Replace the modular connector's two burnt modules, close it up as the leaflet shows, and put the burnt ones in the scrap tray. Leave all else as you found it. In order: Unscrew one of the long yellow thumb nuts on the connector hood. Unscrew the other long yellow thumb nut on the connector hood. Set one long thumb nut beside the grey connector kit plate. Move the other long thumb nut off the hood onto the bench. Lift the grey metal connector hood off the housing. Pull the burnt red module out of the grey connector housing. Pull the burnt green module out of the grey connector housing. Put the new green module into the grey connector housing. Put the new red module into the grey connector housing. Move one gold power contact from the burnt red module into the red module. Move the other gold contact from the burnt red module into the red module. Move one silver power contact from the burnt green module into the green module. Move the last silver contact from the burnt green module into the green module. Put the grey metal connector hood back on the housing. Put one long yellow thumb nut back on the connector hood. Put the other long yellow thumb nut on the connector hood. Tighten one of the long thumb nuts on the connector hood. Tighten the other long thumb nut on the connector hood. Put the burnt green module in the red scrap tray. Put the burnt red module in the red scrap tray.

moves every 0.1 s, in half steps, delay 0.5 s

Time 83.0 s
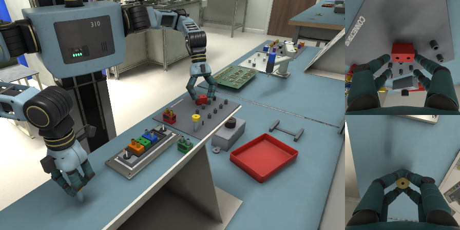C533 R438614350500600500589500454000t519497630i519504630m481504630r481498629e365551372 L527616466510590458597500523046t518531631i519468631m481469631r481531631e506560563

L499488502t500489497i500518494m500502499r500498499
L497472501t500493498i500513496m500490504r500510504
L497448501t500495500i500510498m500487505r500512505
L496426499t500497500i500507499m500488504r500512504
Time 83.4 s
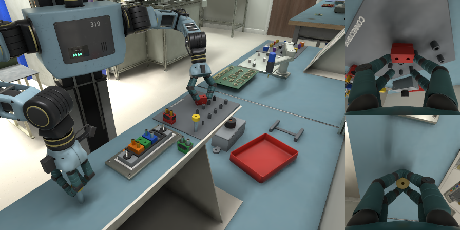C533 R438614350500600500589500454000t519497630i519504630m481504630r481498629e365551372 L527616466510590458597500523038t518527631i519472631m481488627r481513627e505560563

L489420488500506500500t500498500i500505499m500491503r500509503
L476426472500512500500i500503499m500493501r500507501
L454448440500524500500t500499500m500494501r500506501
L434470412500536500500i500502500
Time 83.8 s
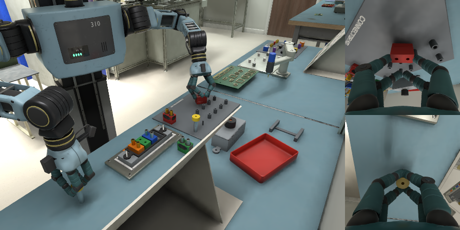C533 R438614350500600500589500454000t519497630i519504630m481504630r481498629e365551372 L527612466510590458597500523039t518527630i519472631m481486628r481514628e505560564

L418488389500546500500t500496499i500506499m500501500r500499500
L408496378500550500500t500492498i500511498m500508498r500492498
L402498374500554500500t500489497i500518495m500514496r500486496e571420350
L400498373499554502500i500516496m500510497r500490497
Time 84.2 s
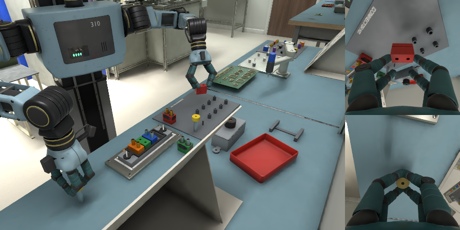C533 R438614350500600500589500454000t519498630i519504630m481504630r481498629e365551372 L524599461507590458599500516041t518528631i519471631m481476630r481524630e510557560

L402498374497554501500t500491498i500515497m500504499r500496499
L402498374497554501500t500493499i500511498m500497501r500503501
L404498378497552501500t500495499i500509498m500494502r500506502
L410500387497548501500t500496500i500507499m500493502r500507502
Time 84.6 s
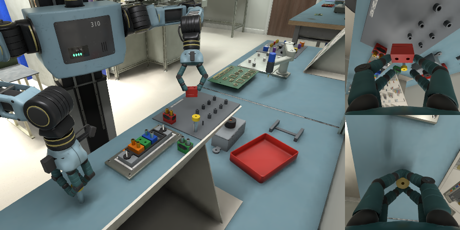C533 R438614350500600500589500454000t519497630i519504630m481504630r481498629e365551372 L511598443497591458600499491040t518527631i519472631m481479629r481521630e525545538

L428510411497538501500t500497500i500506499m500494502r500506502
L447520436497528501500i500505500m500495502r500505502e482506416
L470528466m500496501r500504501e489510452
L487528487t500497500i500504500e496510478
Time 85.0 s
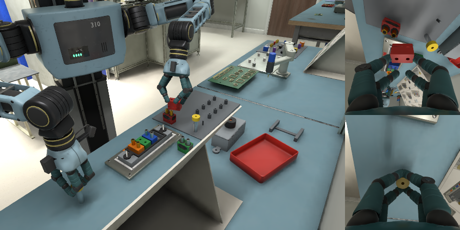C533 R438614349500600500589500454000t519497630i519504630m481504630r481498629e365552372 L493597420483591462591500459039t518527631i519472631m481485628r481516628e529535508

L498520499497502501500i500504499m500498500r500502500e500510493
L502510501t500498500
Lm500499500r500501500
Lr500501500
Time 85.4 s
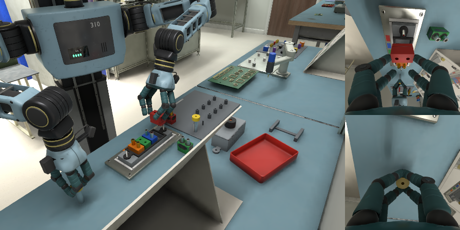C533 R438614349500600500589500454000t519497630i519504630m481504630r481498629e365551372 L481600404475591467579500439041t518528631i519471631m481478630r481522630e526535490

Lm500499500
hold
L499504502501500498500
L500512500503498495500
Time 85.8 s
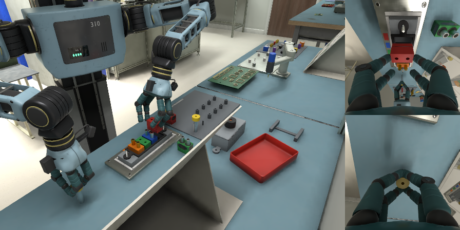C533 R438614349500600500589500454000t519497630i519504630m481504630r481498629e365551372 L480603403474591467578500438041t518528632i519471631m481476631r481525631e526536489

L500518500
L500520500
L499516502m500501500
L501514503t500497499
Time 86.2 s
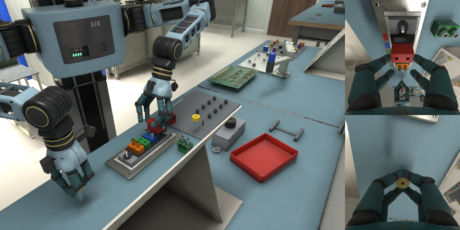C533 R438614349500600500589500454000t519497630i519504630m481504630r481498629e365551372 L480603403474591467578500438041t518528632i519471631m481475631r481525631e526536489

L501510503
L499510502
L499510502i500506499m500501500r500498500
L498512503t500496499i500508498m500503499r500497499
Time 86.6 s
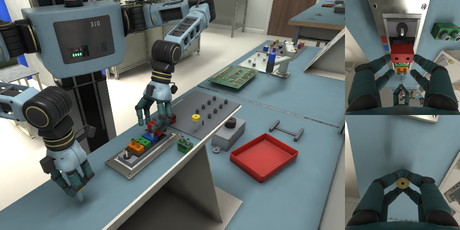C533 R438614349500600500589500454000t519497630i519504630m481504630r481498629e365551372 L481607403476592468579499439041t518528632i519471631m481475631r481525631e525537487

Lt500495499m500504499r500496499
L498504503m500502500
Lt500496499i500506499r500499500
L499500502m500498501r500501501
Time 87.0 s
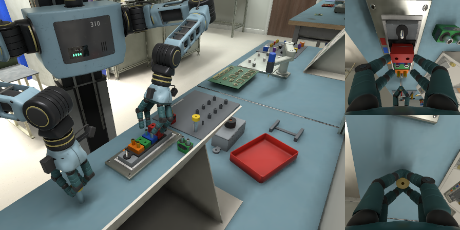C533 R438614349500600500589500454000t519497630i519504630m481504630r481498629e365551372 L481609403476592468579499439041t518527631i519471631m481476631r481525631e526538487

Lt500497500i500505500r500502501
Lt500498500i500504500m500498501r500503501
L501506503m500498500
L501514503
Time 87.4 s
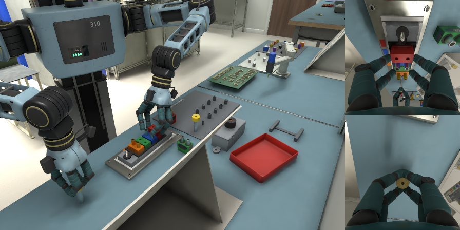C533 R438614349500600500589500454000t519497630i519504630m481504630r481498629e365551372 L480610403476592468579499439040t518527631i519471631m481478630r481522630e526538487

L499516502i500504499
L499514502t500498500i500503500
Lt500499500i500501500
Lt500501500i500499500m500499500r500501500
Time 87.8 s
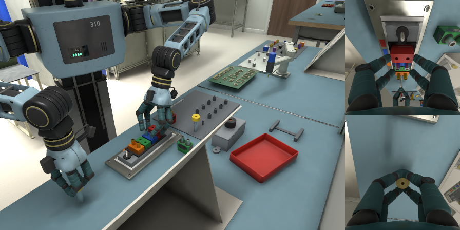C533 R438614349500600500589500454000t519497630i519504630m481504630r481498629e365551372 L481611403476592468579499439041t518528631i519471632m481476631r481525631e526538487

Lt500503500i500497500m500497500r500503500
Lt500505500i500495500m500495500r500506500
Lt500508500i500492500m500490500r500510500
Lt500506500i500496500
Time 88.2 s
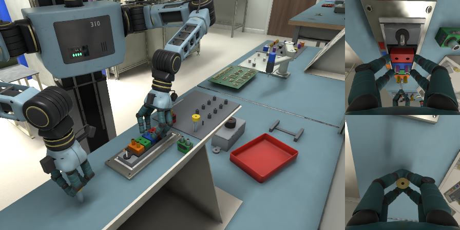C533 R438614349500600500589500454000t519497630i519504630m481504630r481498629e365551372 L480613403476592468579499439041t518528631i519470632m481475631r481525631e526540486

hold
Li500500499m500497500
hold
L499498502
L499488502
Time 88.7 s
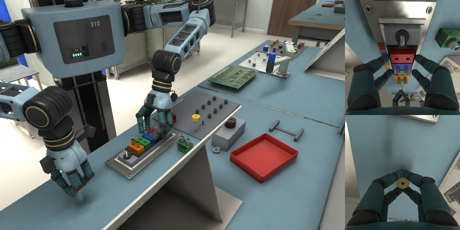C533 R438614349500600500589500454000t519497630i519504630m481504630r481498629e365551372 L481614403476592468579499439054t518535631i519465632m481469631r481532631e526540486

L501474503500502500500
L503458507503504499500
L507450514504510498500
L520458538510524492500
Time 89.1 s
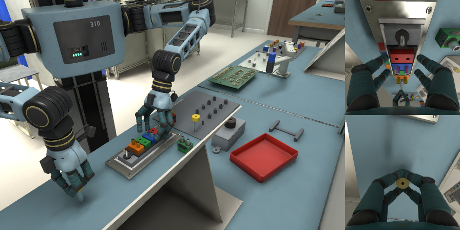C533 R438614349500600500589500454000t519497630i519504630m481504630r481498629e365551372 L481614403476592468579499439056t518536631i519464631m481465631r481535631e526540486

L537472563516542484500t500494500i500506500m500506500r500494500
L557484591521564476500t500488500i500512500m500512500r500488500
L568492611524578468500t500488500i500512500m500512500r500488500e509484547
L569506616523582462500t500487500i500512500m500512500r500488500e508484549
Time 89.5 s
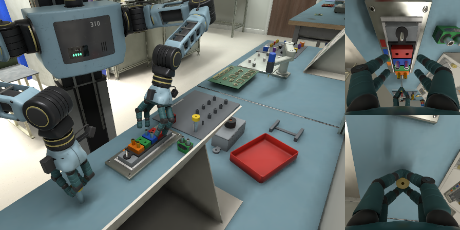C533 R438614349500600500589500454000t519497630i519504630m481504630r481498629e365551372 L481606404476592470576499436057t518537631i519464631m481464631r481535631e526537488

L563522607520576463500t500498500i500503500m500502500r500498500e508492546
L548530583514560471500t500493498i500510498m500510498r500490498e505500532
L532530557509540479500t500495500i500504500m500504500r500495500
L518520531505522489500i500504500m500504500
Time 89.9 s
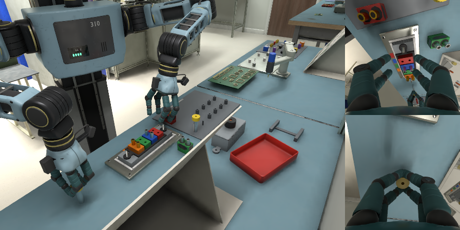C533 R438614349500600500589500454000t519497630i519504630m481504630r481498629e365551372 L490604418481597487552498414037t518526632i519473631m481473631r481527631e528535496

Lt500496499i500505499m500505499r500494499
Lt500488495i500519493m500519493r500481493
L499500502501500498500t500501500i500500501m500500501r500501500
Lr500506502
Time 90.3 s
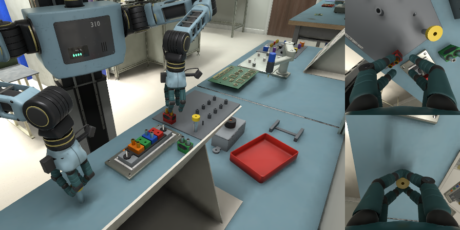C533 R438614350500600500589500454000t519497630i519504630m481504630r481498629e365551372 L500608434497600499515500401020t518518631i519482630m481482630r481518630e529534503

hold
L499500502
L496508502498508499500
L496518502498514499500
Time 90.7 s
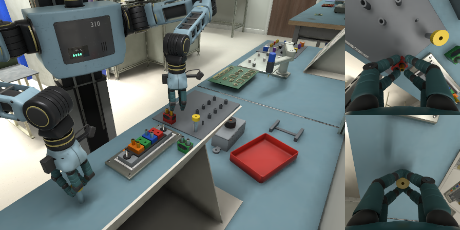C533 R438614349500600500589500454000t519497630i519504630m481504630r481498629e365551372 L501609435499600501511501401002t518510629i519492628m481492628r481507628e529535504

L496522502498512499500
L497520501
L499514502
L499510502t500495500i500505500m500505500r500495500
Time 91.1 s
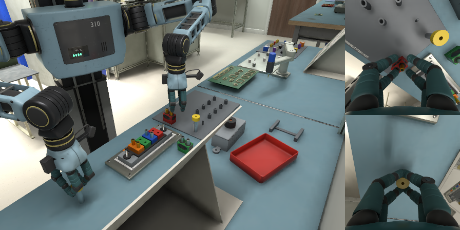C533 R438614349500600500589500454000t519498630i519504630m481504630r481498629e365551372 L501610435500600501510501401017t518517631i519484631m481484631r481516631e529535504

L499504502
Lt500495500i500506500m500506500r500495500
Lt500499500i500503499m500503499r500497499
Lt500497498i500507497m500508497r500493497
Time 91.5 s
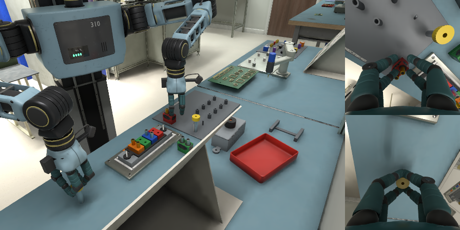C533 R438614349500600500589500454000t519497630i519504630m481504630r481498629e365551372 L500614435500600500505500400017t518517631i519484631m481484631r481517631e529536503

Lt500493497i500511495m500513494r500487494
L499496502t500492496i500513493m500516492r500484492
L499486502i500509495r500485493
L499472502m500515493
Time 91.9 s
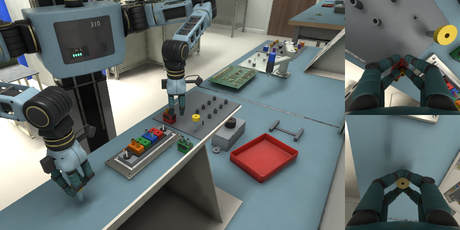C533 R438614350500600500589500454000t519497630i519504630m481504630r481498629e365551372 L500614435500600500505500400006t518511631i519490631m481488632r481513631e529536503

L499446502
L497422501
L492416487500498500500
L485424468
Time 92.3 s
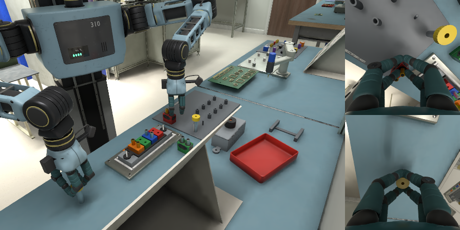C533 R438614349500600500589500454000t519497630i519504630m481504630r481498629e365551372 L500614435500600500505500400000t518507629i519496628m481489631r481512630e529536503

L474446432500496500500
L463470401500494500500e467474394
L455492381500492500500
L455508381500492500500
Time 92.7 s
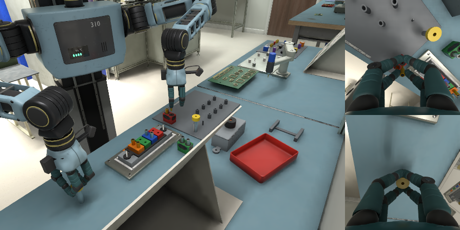C533 R438614350500600500589500454000t519497630i519504630m481504630r481498629e365551372 L500602435500600499505499400000t518507629i519496628m481489631r481512630e529533505

L462532405498494499500
L475550437
L487554469496496499500
L495544489497498501500
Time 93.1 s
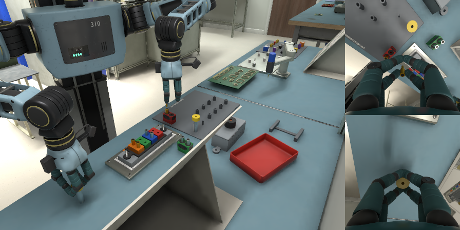C533 R438614349500600500589500454000t519497630i519504630m481504630r481498629e365551372 L495595419500600500508500400000t518507629i519496628m481489631r481512630e524528489

L500526500
L501512503
hold
hold
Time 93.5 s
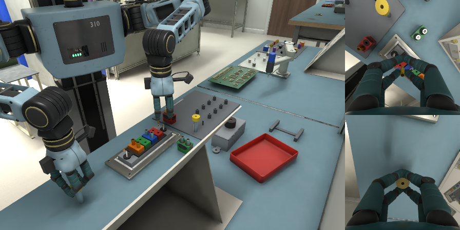C533 R438614349500600500589500454000t519497630i519504630m481504630r481498629e365551372 L489602405501600501512501401000t518507629i519496628m481489631r481512630e518531475

hold
hold
hold
hold
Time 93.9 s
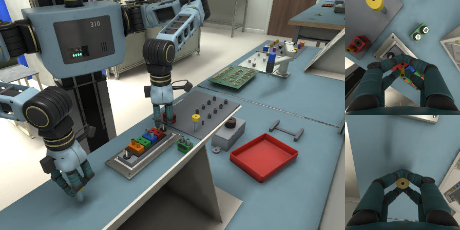C533 R438614349500600500589500454000t519497630i519504630m481504630r481498629e365551372 L489605405500600500512500401000t518507629i519496628m481489631r481512630e518533474

L502498504
hold
hold
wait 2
L499504502
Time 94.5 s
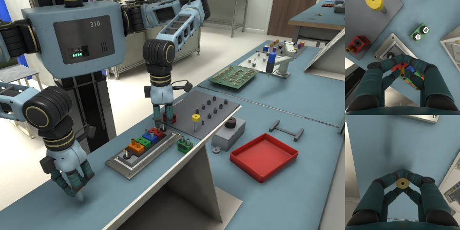C533 R438614349500600500589500454000t519497630i519504630m481504630r481498629e365551372 L490605405500600500512500401000t518507629i519496628m481489631r481512630e518533474

L499506502
L499508502
L499508502
L499510502
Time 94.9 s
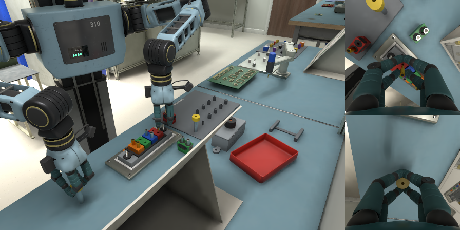C533 R438614349500600500589500454000t519497630i519504630m481504630r481498629e365551372 L490605405500600500512500401000t518507629i519496628m481489631r481512630e518533474

L501512503
hold
hold
hold
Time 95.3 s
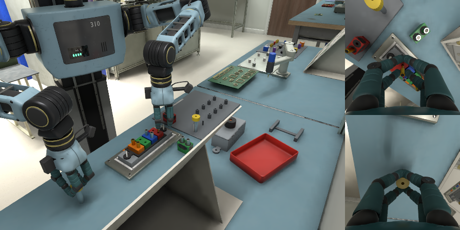C533 R438614349500600500589500454000t519497630i519504630m481504630r481498629e365551372 L490607405500600500512500401000t518507629i519496628m481489631r481512630e518534474

hold
L499506502
L499514502
L499518502
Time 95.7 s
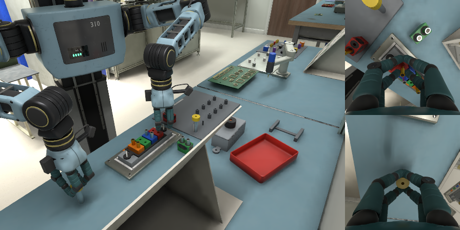C533 R438614349500600500589500454000t519497630i519504630m481504630r481498629e365551372 L490609405500600500512500401000t518507629i519496628m481489631r481512630e518534474

L501514503
L501508503t500499500i500503499m500510496r500490496
Lt500505502i500494502m500501499r500498499
Lt500508502i500489503m500495500r500504500
Lt500508502i500489503m500495501r500505501
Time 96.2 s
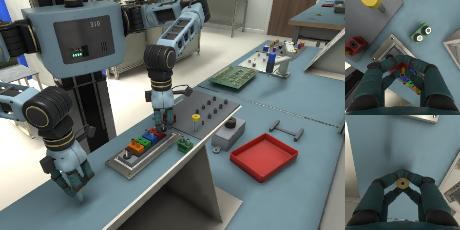C533 R438614349500600500589500454000t519497630i519504630m481504630r481498629e365551372 L490610405500600500512500401000t518507629i519496628m481489631r481512630e518535473

Lt500505501m500495501r500505501
L499496502m500498500r500503500
L499486502r500501500
L499472504
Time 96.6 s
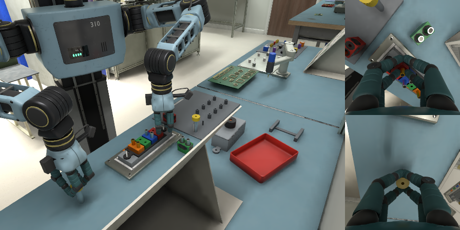C533 R438614349500600500589500454000t519497630i519504630m481504630r481498629e365551372 L490612405500600500512500401001t518510630i519493629m481488631r481512631e518536473

L500452507
L499438516
L495446543500502500500e511468534
L493464575500504500500
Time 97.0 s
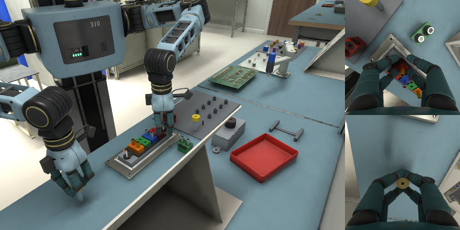C533 R438614349500600500589500454000t519497630i519504630m481504630r481498629e365551372 L490611405500600500512500401017t518517631i519484631m481483631r481517631e518536473

L489486613500508500500
L488502636502508501500
L489524635502508501500
L491544614503506502500
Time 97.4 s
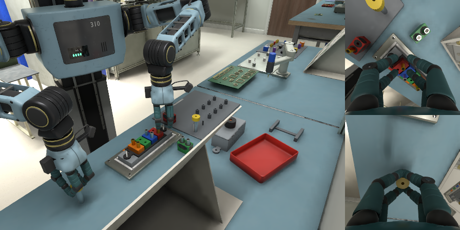C533 R438614349500600500589500454000t519497630i519504630m481504630r481498629e365551372 L490603406500600500512500401017t518517631i519484631m481483631r481517631e519531477

L493550575
L494542542
L496524517503502499500
hold
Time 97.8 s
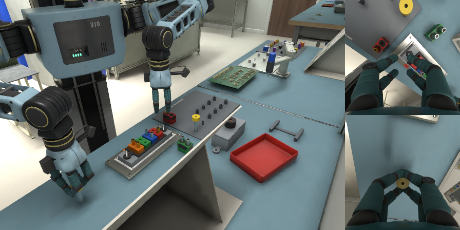C533 R438614349500600500589500454000t519497630i519504630m481504630r481498629e365551372 L488601426501600499508499400017t518517631i519484631m481483631r481517631e526529494

hold
hold
L499510502499498502500
L498520499
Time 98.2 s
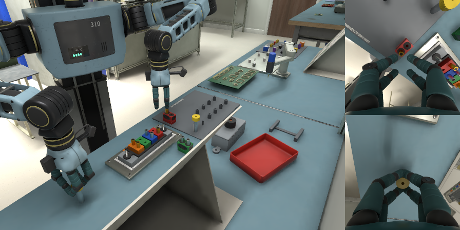C533 R438614349500600500589500454000t519497630i519504630m481504630r481498629e365551372 L487609439500600500505500400017t518517631i519484631m481483631r481517631e528533500

L498526499e499504490
L500522500
L499514502
L499508502t500495500i500506500m500505500r500495500
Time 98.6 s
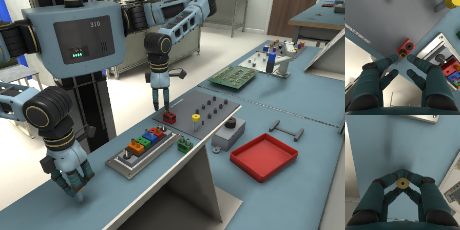C533 R438614349500600500589500454000t519497630i519504630m481504630r481498629e365551372 L487610439500600500506500400017t518517631i519484631m481483631r481517631e528533499

L499504502500498500500
Lt500495500i500506500m500505500r500495500
Lt500498499i500503499m500502499r500498499
Lt500495497i500509496m500507497r500493497
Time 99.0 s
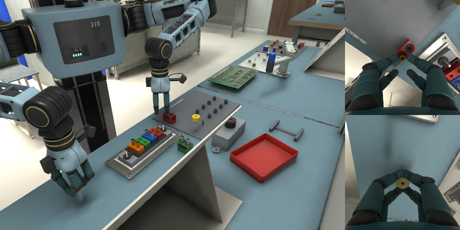C533 R438614349500600500589500454000t519497630i519504630m481504630r481498629e365551372 L487614438500600500506500400017t518516631i519484631m481484631r481517631e528534498

Lt500491496i500514493m500512494r500488494
L499496502t500490496i500516492m500513494r500487494
L499486502t500490496
L499470502
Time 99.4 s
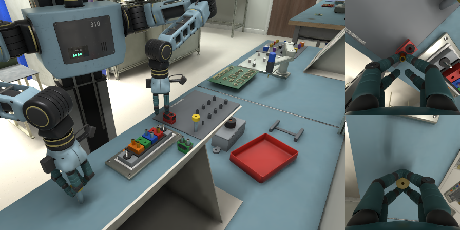C533 R438614349500600500589500454000t519497630i519504630m481504630r481498629e365551372 L487614438500600500507500400009t518513631i519488632m481488631r481512631e528534498

L499444502
L497422501
L493416488
L486424467500498500500
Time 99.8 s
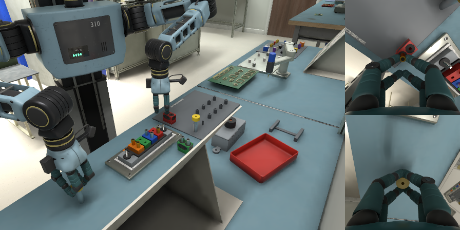C533 R438614349500600500589500454000t519497630i519504630m481504630r481498629e365551372 L487613438500600500507500400007t518512630i519489631m481494628r481506628e528534498

L475448430500496500500
L462472398500494500500e461476397
L454492378500494500500
L454508378500494500500
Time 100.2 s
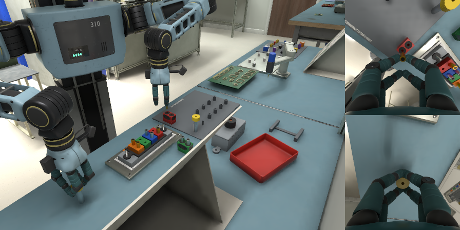C533 R438614350500600500589500454000t519498630i519504630m481504630r481498629e365551372 L486602438500600500507500400006t518512630i519489631m481494628r481506628e527530501

L464530403
L474550434
L488554468496498499500
L495544489
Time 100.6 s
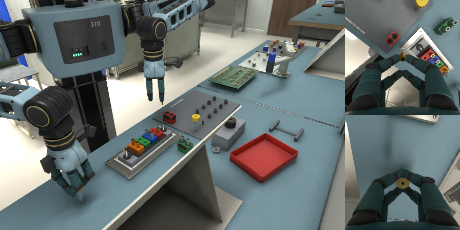C533 R438614349500600500589500454000t519497630i519504630m481504630r481498629e365551372 L481595422500600501510501400006t518512630i519489631m481494628r481506628e521526485

L499526502
hold
hold
hold
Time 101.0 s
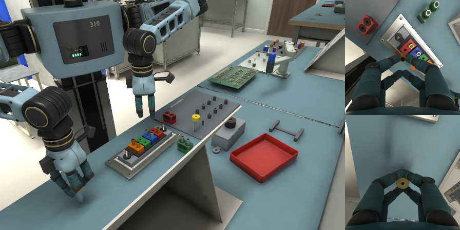C533 R438614349500600500589500454000t519497630i519504630m481504630r481498629e365551372 L476602408500600501512501401006t518512630i519489631m481494628r481506628e515530471

L502502501
L502506501
L502508501
L499510502
